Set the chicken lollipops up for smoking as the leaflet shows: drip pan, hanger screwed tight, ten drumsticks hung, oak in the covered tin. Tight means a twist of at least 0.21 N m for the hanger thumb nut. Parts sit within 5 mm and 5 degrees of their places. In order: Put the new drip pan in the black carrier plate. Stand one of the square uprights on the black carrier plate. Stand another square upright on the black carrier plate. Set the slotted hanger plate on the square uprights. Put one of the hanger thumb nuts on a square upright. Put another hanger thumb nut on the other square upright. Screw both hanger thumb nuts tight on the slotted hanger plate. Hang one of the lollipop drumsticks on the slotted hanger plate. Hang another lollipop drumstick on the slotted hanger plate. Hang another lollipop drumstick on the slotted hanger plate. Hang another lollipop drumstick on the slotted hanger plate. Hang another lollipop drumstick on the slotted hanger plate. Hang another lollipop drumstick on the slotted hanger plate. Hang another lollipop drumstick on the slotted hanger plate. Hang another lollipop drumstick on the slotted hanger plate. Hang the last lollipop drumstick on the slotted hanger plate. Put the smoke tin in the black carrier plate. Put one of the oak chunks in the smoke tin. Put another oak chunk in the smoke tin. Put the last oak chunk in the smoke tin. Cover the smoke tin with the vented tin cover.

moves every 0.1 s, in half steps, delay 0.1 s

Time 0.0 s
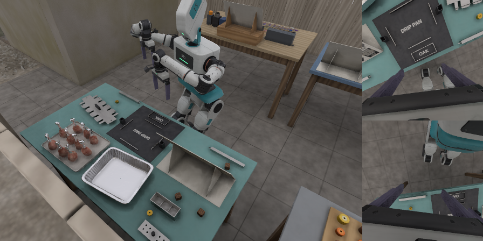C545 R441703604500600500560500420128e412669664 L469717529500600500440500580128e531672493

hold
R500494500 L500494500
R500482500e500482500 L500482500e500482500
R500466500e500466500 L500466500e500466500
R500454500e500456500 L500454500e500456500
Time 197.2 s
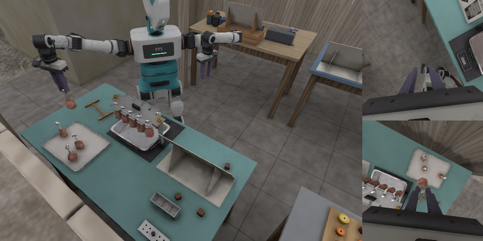C545 R351671477499600500403499523024e347636544 L540700552500600500416500445038e590656603

R613500518502408499500e511492495
R618500518502408499500e520482493
R621500520500408497500e526480489
R623502519500408497500e532484483
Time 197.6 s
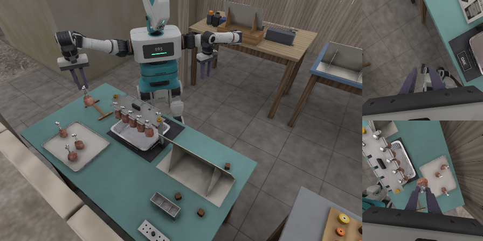C545 R376670481499600500411499454024e350633544 L540700552500600500416500445038e590656603

R622502517500408497500e539480480
R618500518502406499500e546474482
R616502519500406500500e550480477
R615502517499408498500e552488473
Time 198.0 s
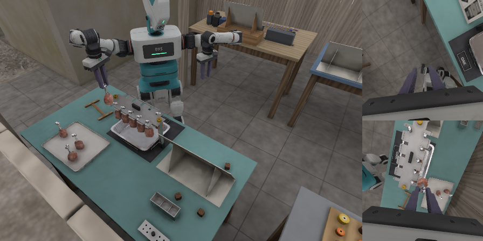C545 R405670486499600500471500404024e361628538 L540700552500600500416500445038e590656603

R612500517500410497500e558492471
R605500517502416499500e561494472
R585500513502434499500e551496479
R559500510499456498500
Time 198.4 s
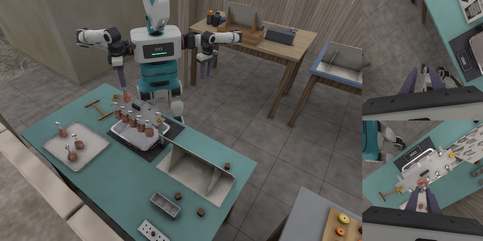C545 R429670489499600500536500407024e374626533 L540700552500600500416500445038e590656603

R528500505499478498500
hold
R500498500
hold
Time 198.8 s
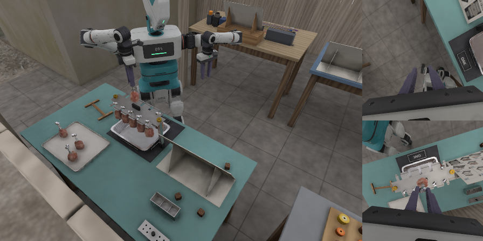C545 R434670490500600500549500413024e376626532 L540700552500600500416500445038e590656603

B500500501
B501500509
B502500522
R502500499 B504500538
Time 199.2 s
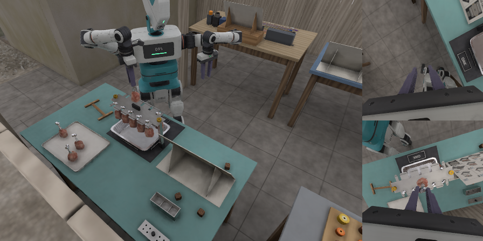C545 R437670490500600500551500414024e377626531 L541700554500600500417500444038e590656604

R504500499 L503500500 B506500551
B507500561
L501500502 B507501567
B507501569
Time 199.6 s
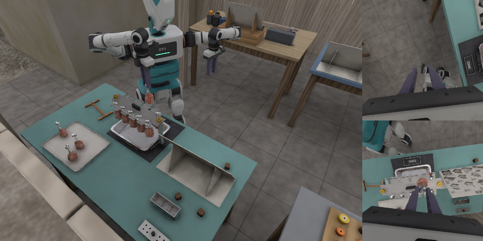C545 R459670486500600500564500423024e392626518 L551700566500600500428500431038e591656622

B507500567
B507500561
B506500551
B504500537
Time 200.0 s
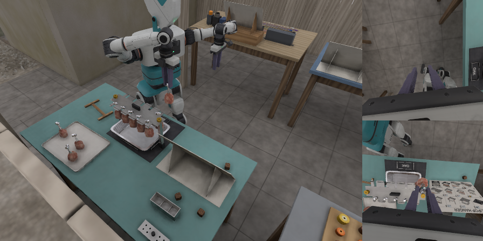C545 R486670487500600500578500437024e415626505 L561700584500600500443500418038e589656648

B502500522
L499500498
R496500498
L499500498
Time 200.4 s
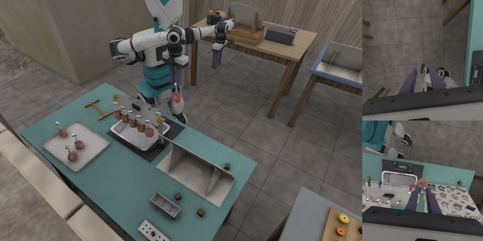C545 R494670488500600500581500442024e423626501 L563700589500600500447500415038e587656656

hold
hold
hold
hold
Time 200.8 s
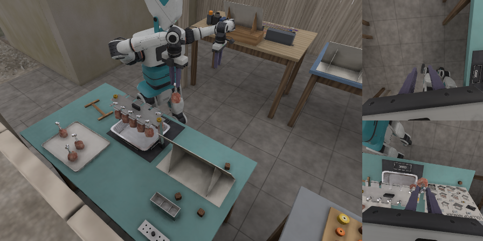C545 R493670488500600500581500442024e423626501 L563700589500600500447500415038e587656656

R490520507
R477546516
R461576525
R450598533
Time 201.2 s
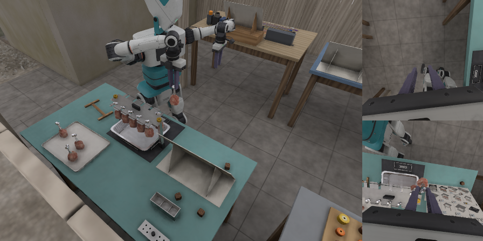C545 R490677490500600499581499442024e419628500 L563700589500600500447500415038e587656656

R442608536e428542485
R436608535e427542490
R425598533
R418584526
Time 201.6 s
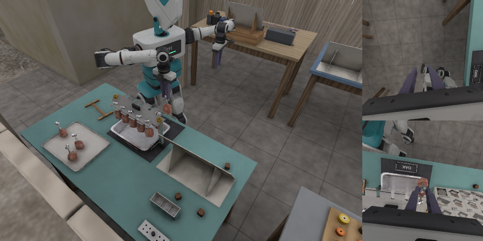C545 R477701498500600499581499442024e404637496 L563700589500600500447500415038e587656656

R425552516
R443522506
R468506500
hold
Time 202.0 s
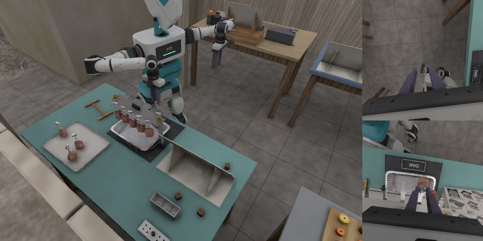C545 R462711501501600500581499442024e388647497 L563700589500600500447500415038e587656656

hold
hold
hold
R491498487
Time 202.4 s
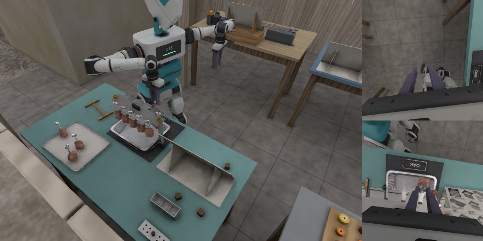C545 R462711501500600500581500442024e387647497 L563700589500600500447500415038e587656656

R480498472
R475498464
R472500461
R474502462
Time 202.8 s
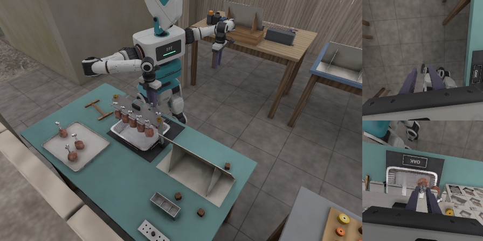C545 R457711493500600500581500442024e382650499 L563700589500600500447500415038e587656656

R477504467
R485510479
R494516492e495500503
R500510500500500500500
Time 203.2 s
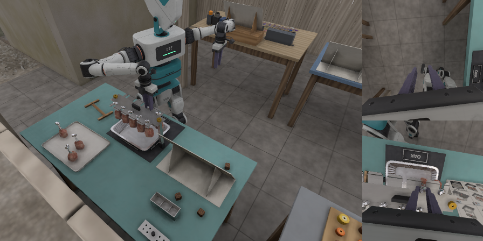C545 R453713488500600500581500442024e379652500 L563700589500600500447500415038e587656656

R501502502
hold
hold
R500500500500500500515
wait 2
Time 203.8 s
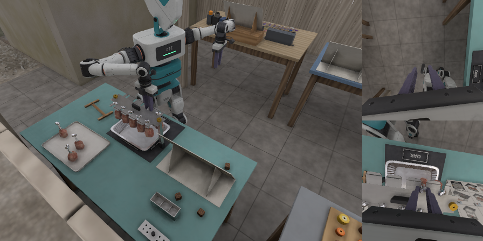C545 R454714489500600500581500442024e379652500 L563700589500600500447500415038e587656656

hold
hold
hold
R500496500
R500478500
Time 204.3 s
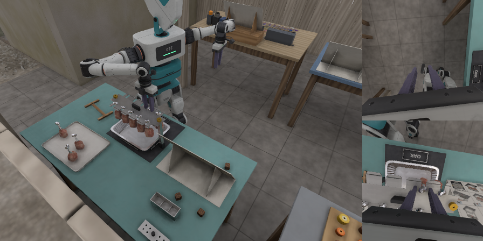C545 R454714489500600500581500442039e379652500 L563700589500600500447500415038e587656656

R499458498500504500500
R494446487500520500500
R488444472500540500500
R475456444500562500500
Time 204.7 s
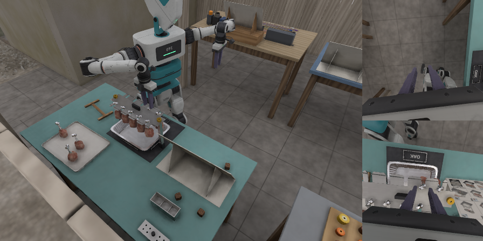C545 R453706487500600500577500436039e380650500 L563700589500600500447500415038e587656656

R463472419500578500500
R452486404500588500500e493498505
R449496396500590500500e498496501
R449500392498590501500e508494497
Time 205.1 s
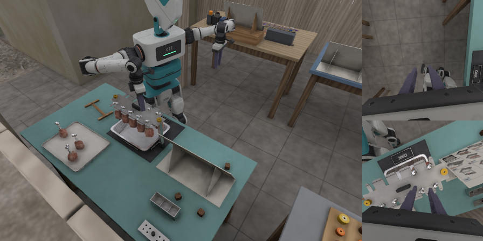C545 R445699471501600501532500405039e379650501 L563700589500600500447500415038e587656656

R446502391500590503500
R449502392498592501500
R450506394498592501500
R452520400497590502500
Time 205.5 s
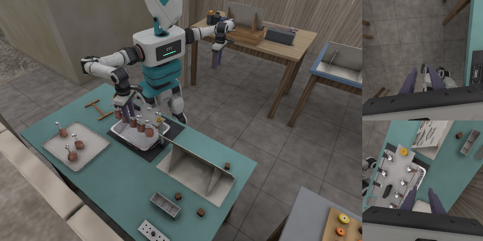C545 R434698448501600501463502407039e382648499 L563700589500600500447500415038e587656656

R456540409497590502500
R464570425497588502500
R473598441497584502500
R483612458497574502500e515534487
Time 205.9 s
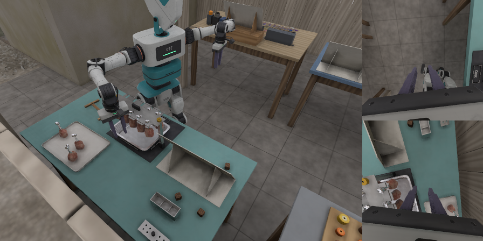C545 R425707429501600501413501451039e391650495 L563700589500600500447500415038e587656656

R489612474498562501500e510534490
R494590485497546500500e503530493
R497564492497528500500
R499532498498514501500
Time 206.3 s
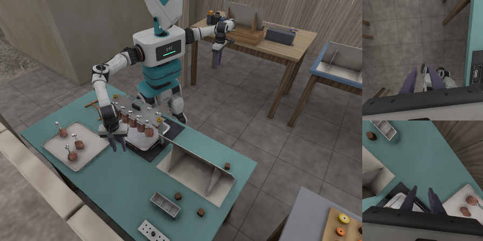C545 R422731422500600500400500500039e395658492 L563700589500600500447500415038e587656656

hold
hold
hold
B500500499
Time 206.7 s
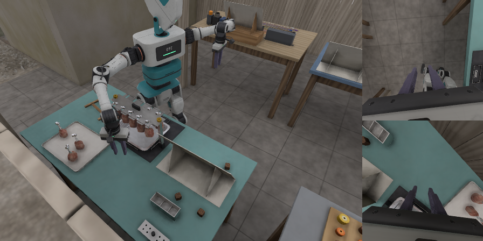C545 R422733422500600500400500504039e395659492 L563700589500600500447500415038e587656656

B499500492
B497500478
R497500500 B496500462
B495500449
